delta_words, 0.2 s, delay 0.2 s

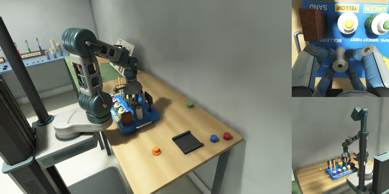R -111 574 833, 0 100 0, 26 0 97, 34, tips 0 -27 157, 26 0 156, 0 26 157, -26 0 157. Base. Camera 676, -4 53 85, 100 8 0

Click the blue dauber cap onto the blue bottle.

R up 9 open 11t500495501i504500501m500506501r494500501 B500500500
